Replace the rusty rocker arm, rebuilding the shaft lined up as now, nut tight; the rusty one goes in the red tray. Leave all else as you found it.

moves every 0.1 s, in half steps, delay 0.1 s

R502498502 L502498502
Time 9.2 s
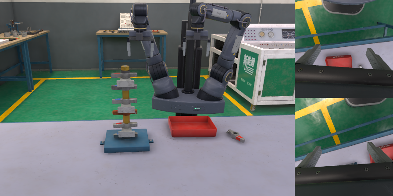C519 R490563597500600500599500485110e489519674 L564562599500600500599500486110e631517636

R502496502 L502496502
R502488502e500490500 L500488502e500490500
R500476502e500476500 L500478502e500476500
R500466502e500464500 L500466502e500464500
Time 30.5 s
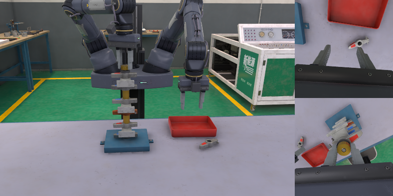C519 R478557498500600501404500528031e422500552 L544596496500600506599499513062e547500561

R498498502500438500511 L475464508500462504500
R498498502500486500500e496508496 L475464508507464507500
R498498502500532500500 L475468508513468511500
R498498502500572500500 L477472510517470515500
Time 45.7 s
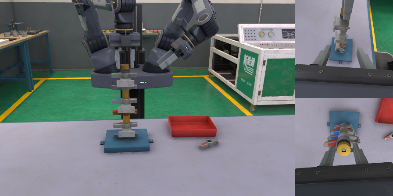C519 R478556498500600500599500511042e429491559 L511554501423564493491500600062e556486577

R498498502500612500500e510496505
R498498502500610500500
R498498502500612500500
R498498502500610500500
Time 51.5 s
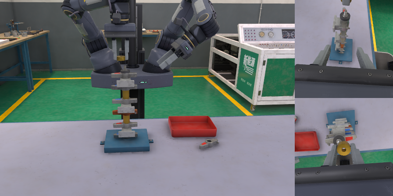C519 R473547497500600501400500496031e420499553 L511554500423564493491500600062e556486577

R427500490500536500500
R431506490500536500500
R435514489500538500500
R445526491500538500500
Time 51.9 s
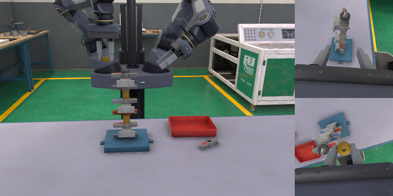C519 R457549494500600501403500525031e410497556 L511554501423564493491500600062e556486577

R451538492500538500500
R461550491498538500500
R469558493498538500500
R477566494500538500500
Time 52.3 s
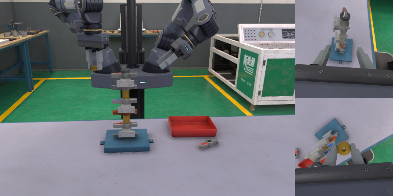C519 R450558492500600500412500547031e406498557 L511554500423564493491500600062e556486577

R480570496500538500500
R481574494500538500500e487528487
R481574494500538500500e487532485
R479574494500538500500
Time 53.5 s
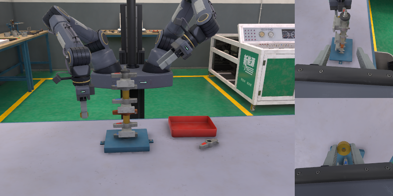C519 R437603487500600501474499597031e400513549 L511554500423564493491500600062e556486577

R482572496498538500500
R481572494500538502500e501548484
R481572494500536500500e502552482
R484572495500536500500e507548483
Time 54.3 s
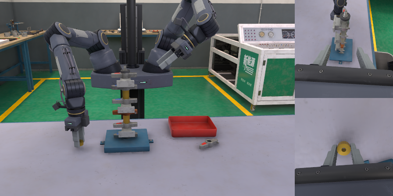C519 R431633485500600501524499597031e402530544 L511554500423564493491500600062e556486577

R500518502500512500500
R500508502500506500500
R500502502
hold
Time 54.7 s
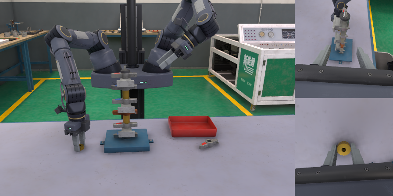C519 R431636485500600500532500595031e403533543 L511554501423564493491500600062e556486577

hold
R500502502500500500519
hold
hold
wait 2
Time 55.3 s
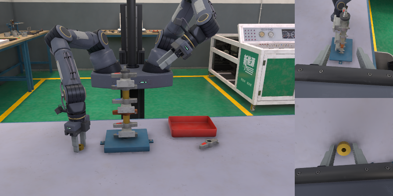C519 R431637485500600500532500595047e403533543 L511554501423564493491500600062e556486577

hold
R498492502
R498480502
R500460502500502500505
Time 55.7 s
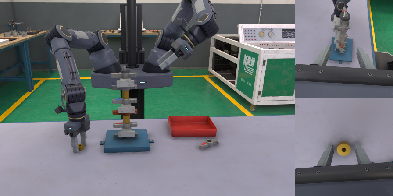C519 R431636485500600500532500595050e403533543 L511554500423564493491500600062e556486577

R502438504502506502500
R504430506502514504500
R507438507504522506500
R509448509507530507500
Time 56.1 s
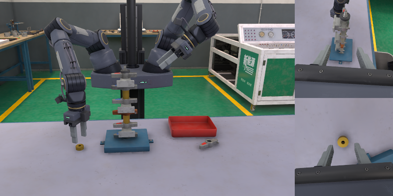C519 R432624485499600501538499592054e403526544 L511554501423564493491500600062e556486577

R509452509509536509500
R509452511509538511500
R509452511507538511500
R509452511507536509500
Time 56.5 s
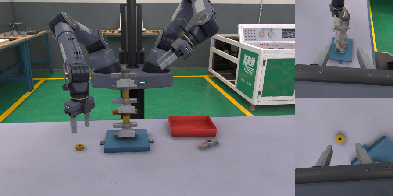C519 R434615487493599508560498580055e408520545 L511554500423564494491500600062e556486577

R511452511507536509500
R511450511507538507500
R511450511505540508500
R511448511500540504500e506482505
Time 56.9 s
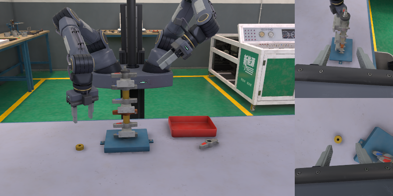C519 R436605489490598515579499561055e412515545 L511554500423564493491500600062e556486577

R513450511496538502500
R513450509494538499500
R515452507492538499500
R512454505490538497500
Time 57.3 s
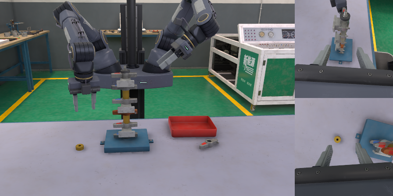C519 R438595490493599515593501537055e413509548 L511554501423564494491500600062e556486577

R513452507488538497500
R513452507490538497500
R513452507490536497500
R515450507494538497500
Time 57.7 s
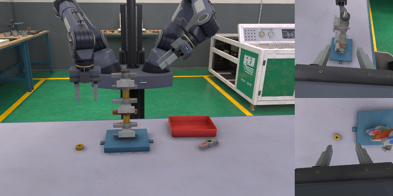C519 R441585491498600508599501510055e412501553 L511554501423564493491500600062e556486577

R513450509498538496500
R513452509505536494500
R513454511513534491500
R513458513519532490500
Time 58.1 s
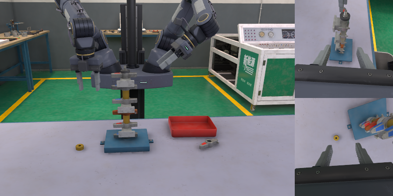C519 R444574493505599510598497480055e412495557 L511554501423564493491500600062e556486577

R513460513521530490500
R513460513523530488500
R513458513525530488500
R513460513525530488500
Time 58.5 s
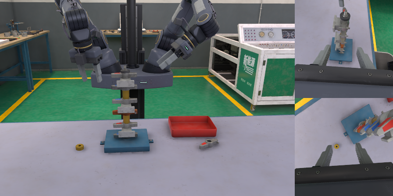C519 R447567495514597522592495462055e413497556 L511554500423564493491500600062e556486577

R515460513525530488500
R513460513523528488500
R515458511523530488500
R517462511523530488500
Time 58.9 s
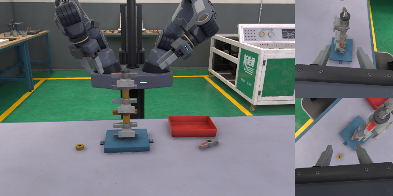C519 R450559497528590533582496443055e413500553 L511554500423564493491500600062e556486577

R521468510521532488500
R529478510519532486500
R537486507515534487500
R545496504511534487500e478498506
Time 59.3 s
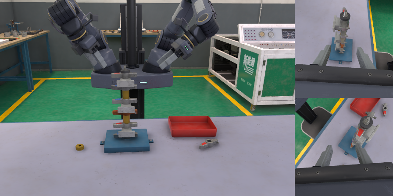C519 R456553498546581537564499423055e411501553 L511554500423564493491500600062e556486577

R549504504509536485500
R550508504507536485500
R548508502507538487500
R550506502507538487500
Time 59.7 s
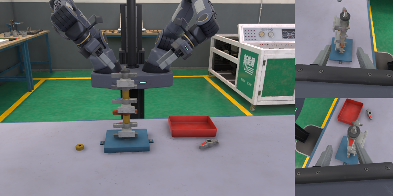C519 R466554498562574528542499409055e406498556 L511554500423564494491500600062e556486577

R548508502507536485500
R546510500505534486500
R542510498503534488500
R536508501501528492500
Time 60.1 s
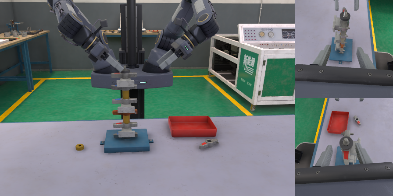C519 R475556498572567516521500402055e404496559 L511554500423564494491500600062e556486577

R524506502501520494500
R512504501500510496500
hold
hold
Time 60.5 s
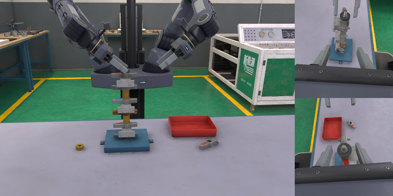C519 R479558498576564507509500400055e403494561 L511554500423564493491500600062e556486577

R500498502500500500500
R500498502500500500460
R500498502500500500460
R498498502500500500460
hold
R500498502500500500460
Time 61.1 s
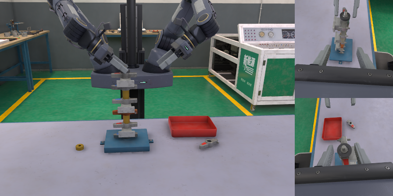C519 R479558498576564507509501400042e403494561 L511554500423564493491500600062e556486577

R500500502500500500464
hold
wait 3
R500486502 L492500501
R500472502 L484500501
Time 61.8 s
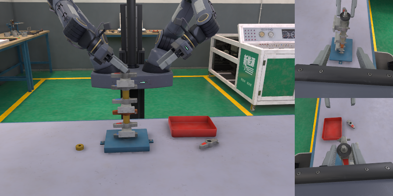C519 R479558498576564507509501400035e403494561 L511554500423564493491500600062e556486577

R498446504 L470500501
R493432507 L456502500
R475438510 L438506497
R453462516500502500500 L429508496
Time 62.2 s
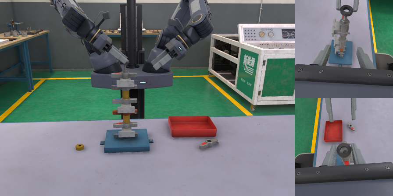C519 R478547498576564507508500400035e403491564 L504555500423564494491499600062e554486576

R426482524500504500500 L423512494
R406494532500504500500 L421518497
R401510536500504500500 L427520496
R405526540500504500500 L434520498
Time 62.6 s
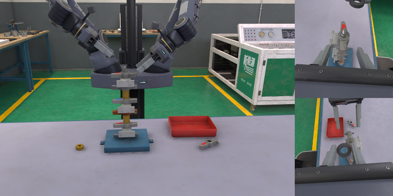C519 R463544503576564505506500400035e397486572 L488558499423564494491499600062e548486572

R417550545500504500500 L446518497
R434570548500504500500 L458516498
R454588546500504500500 L472512498
R468594545500504500500e470518503 L482508502498500500460
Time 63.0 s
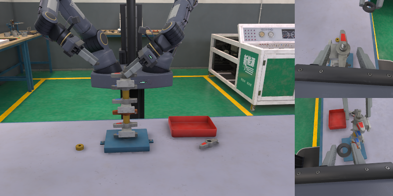C519 R447555512577564502502500400035e389484580 L478562498423564494491499600062e543489569

R474598544500504502500e470524497 L492504503498500500460
R473596542500504502500 L498500502500500500460
R474598544500504502500
R474598544500504500500 L502498502500500500460
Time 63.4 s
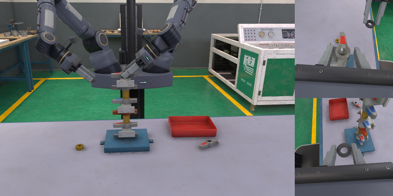C519 R441576521577564500500500400035e383488581 L476563498423564493491500600041e542489568

R473596542500504500500 L500498504500500500465
R474596544500504500500
R474596544500504502500
R474598544500504502500
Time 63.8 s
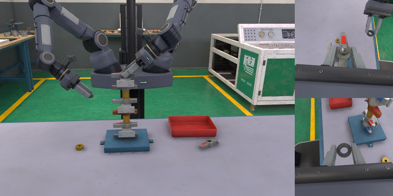C519 R436596529577564497497500400035e376496578 L476563497424564493491500600033e542489568

R473600542500504500500
R473598542500504500500
R475594538500504502500e457578496
R479594536500504502500e460582497
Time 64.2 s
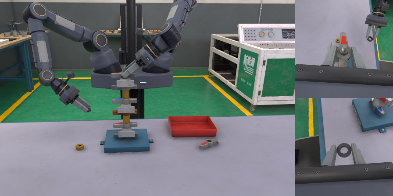C519 R430617537577564495494500400035e368509575 L476563497424564493491500600033e542489568

R488580523500504500500
R495562510
R498542504
R500526502
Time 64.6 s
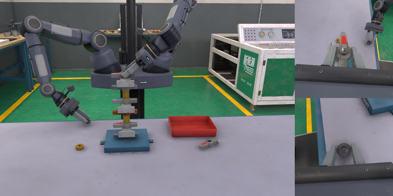C519 R428632541577564494492501400035e361524575 L476563497424564493491500600033e542489568

R500512502
hold
R500502502500502502500
hold
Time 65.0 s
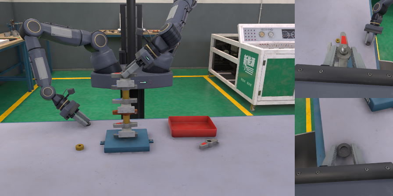C519 R428635541577564494492501400035e361527574 L476563497424564493491500600033e542489568

hold
R500502502500500500520 L500486504
L500470504
L500444504
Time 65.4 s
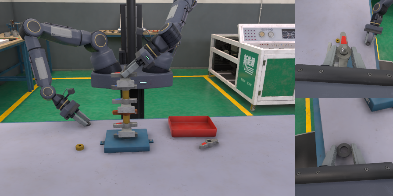C519 R428635542577563494491501400041e361528574 L476561497424564493491500600033e542488569

L502426504
L508418505
R502498496 L520428502
R500488496 L546452498500498500500
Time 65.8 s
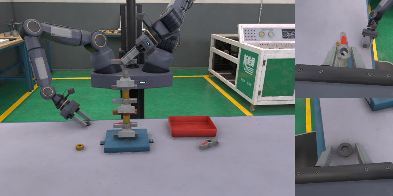C519 R427635542577564494491501400054e361528574 L477548498424564493491500600033e542485572

R498472496500500502527 L572474498500496500500
R499444494 L594492498
R505420486 L602502499500496502500
R519412466500496500500 L600524498500494500500
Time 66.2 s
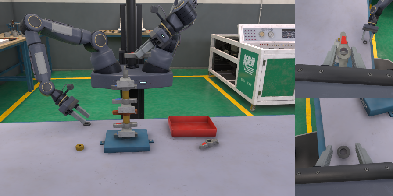C519 R427627540576564494491501400055e362522575 L492544497424564492489500599033e547483576

R536412451 L590548496500494500500
R545414440500494500500 L568574494500496500500
R547414438500494498500 L548592494500496500500
R547416438498494498500 L528600494500494500500
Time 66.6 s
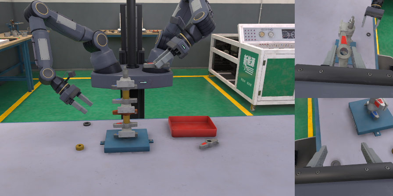C519 R434609530576565496495501400082e370508573 L508555495424564489485500599033e554486575

R547418440498496500500 L520604494500494500500
R547416440500496500500 L518604495
R547416438500494500500 L518606495498496500500
R547416436 L518606495498494500500
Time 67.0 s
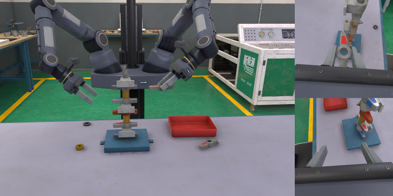C519 R443592517576564499498501400082e380499571 L513577494424564487482500598033e557495568

R545416438500496498500 L518606495500494500500
R545416440500494498500 L518606495500496500500
R547420440500494500500 L516604495500496500500
R549424444498496500500e536504473 L518604495500496500500
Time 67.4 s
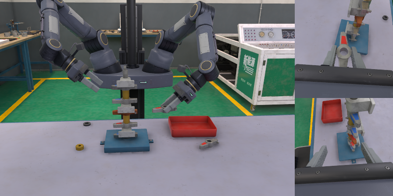C519 R453576504577564502502501400082e389496567 L516599492425564484479500598033e561507561

R554432449498496500500 L518606495500496500500
R563462467500496498500 L516602495500494498500
R577490483500494498500 L512598495
R580512499 L508582497498496500500
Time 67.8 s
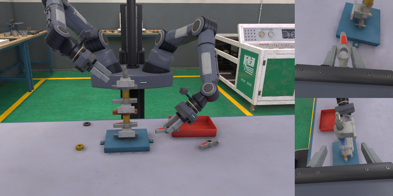C519 R467565494577564505506501400082e399497560 L520624490426565482475499597033e564528554

R573520506498496500500 L504560500498496500500
R555520509 L502538502
R537514505 L500524502
R516508505500500500500 L500508502500500500500
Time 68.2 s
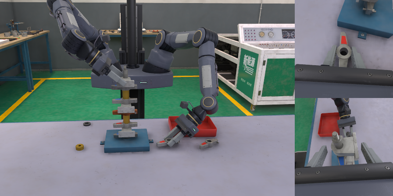C519 R479569495576564507508500400082e404499557 L520633490426564480474500596033e564535553

L498502502
hold
R498498502500500500460
R498498502500500500460
R498498502500500500460
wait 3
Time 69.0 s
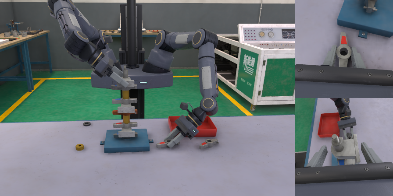C519 R480569495576564507508501400082e405499556 L520634490426564480474500596033e564536553

hold
R500498502500500500460
R500498502500500500460
R500498502500500500490
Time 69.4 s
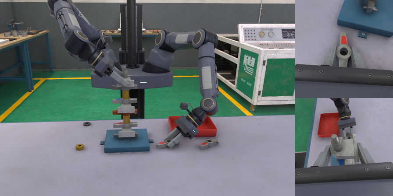C519 R480569495576564507508501400060e405499556 L520634490426564480474500596033e564536553

R500498502500500500490
R500498502500500500490
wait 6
R502498502
hold
hold
R500486504 L500500502500500500529
R500468504
R502440504
